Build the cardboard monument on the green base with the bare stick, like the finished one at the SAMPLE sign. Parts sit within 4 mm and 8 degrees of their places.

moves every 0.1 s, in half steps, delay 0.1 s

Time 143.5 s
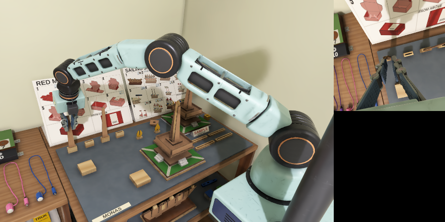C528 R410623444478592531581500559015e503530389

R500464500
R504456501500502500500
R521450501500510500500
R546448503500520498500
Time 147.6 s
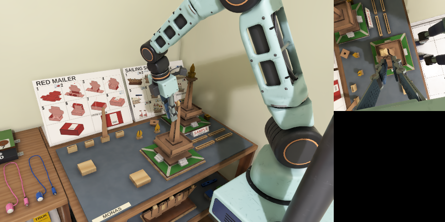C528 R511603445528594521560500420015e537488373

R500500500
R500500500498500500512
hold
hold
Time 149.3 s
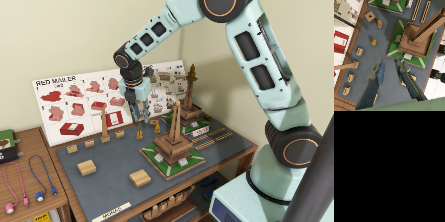C528 R478608446510593535597499475027e528494374

R426524525502436501500
R424524527500438502500
R422524532500438502500
R421524537503438503500
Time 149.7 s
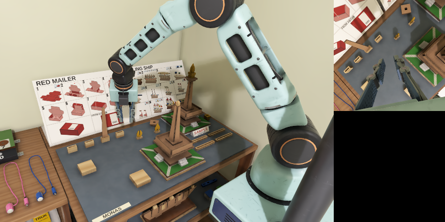C528 R461614452493593536598499522027e524499382

R423526538503444503500
R425526540500450502500
R441522536500464502500
R462518528501476504500
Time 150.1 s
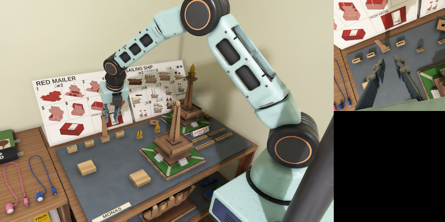C528 R446620460480593532584499555027e521507395

R483508515501488504500
R496502507
hold
R500500500500500500500
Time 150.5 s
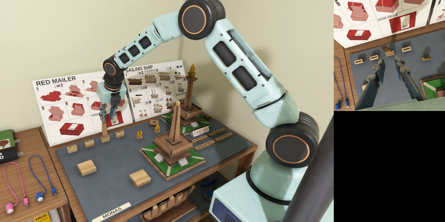C528 R444621462477592531580500559027e521508398

hold
R500502500
R494506508
R487512516
R485514520
R487512520
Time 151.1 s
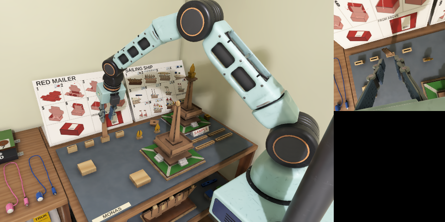C528 R442622464477592531581500559027e520512400

R491508513
R494506508
R497502503500500500500
hold
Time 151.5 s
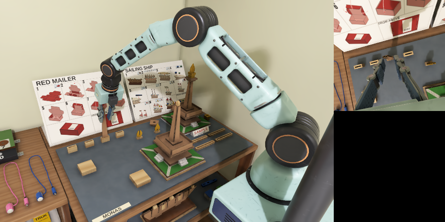C528 R440624467478592531581500559027e518514401

hold
R500500500500500500485
hold
hold
hold
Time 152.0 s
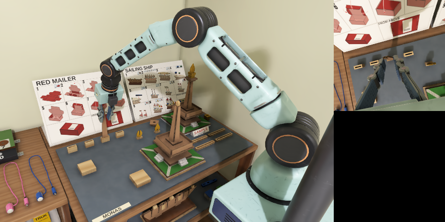C528 R440624467478592531581500559016e518514401

hold
hold
R500494500500500500496
R500484500
R500472500
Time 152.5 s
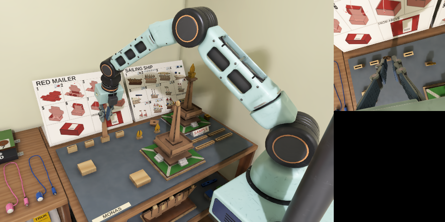C528 R440623467478592531581500559015e519513401

R500460500
R502448501500496500500
R507436504500490500500
R523422511500482500500
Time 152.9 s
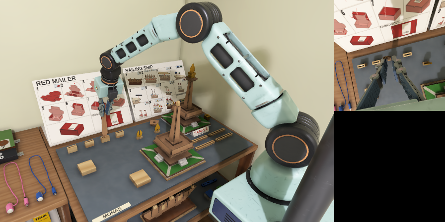C528 R441614467477592531579499561015e523508400

R548412519498476499500
R573418529498470499500
R594432536498464500500
R605452539498462499500
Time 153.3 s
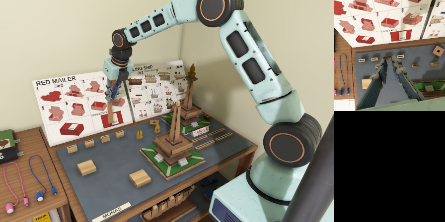C528 R452596472472593525566499575015e540498404

R610466542498460499500
R612478544500458498500
R615486545500458498500
R615492545500456498500
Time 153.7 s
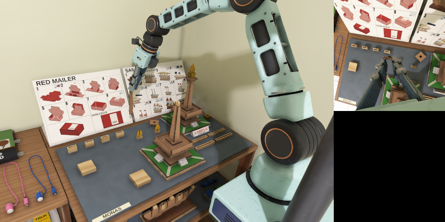C528 R477589481466593516541499591015e559493410

R617498545500454498500
R616500543500454498500
R617500538500454498500
R617502530500456498500
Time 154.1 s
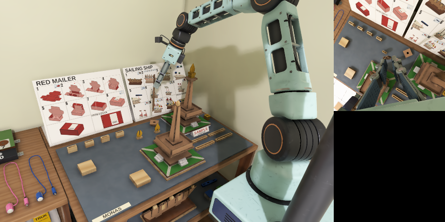C528 R502588490464593504509499600015e573495417

R616502518500456498500
R602502497500460498500
R582504475500468498500
R553506447501470498500e533484477
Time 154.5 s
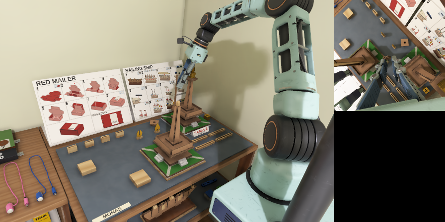C528 R526588492465593493479500598015e584496418

R522508422501468498500
R496510404500468498500
R477512392498468499500
R473516395500470498500
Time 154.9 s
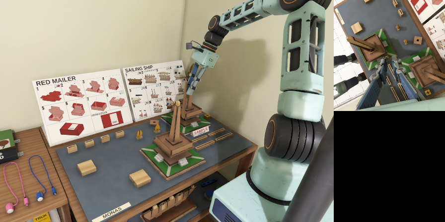C528 R529590474468594486456499590015e587490409

R474520407500476498500
R480522429498482500500
R487524456498488500500
R495520479
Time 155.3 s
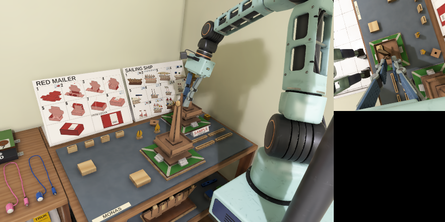C528 R524595456471594481442499582015e585487403

R498512492
R500504498500500500500
R500500500
hold
hold
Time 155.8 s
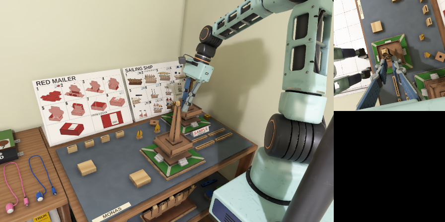C528 R523597454472594480441499581015e585487404

R500502498
R497506497
R497508497
R498510500
R500512502
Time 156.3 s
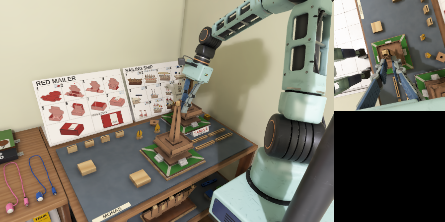C528 R523598454472594480441499581015e584487404

R500512500
R500510500
R500510500
R500512500
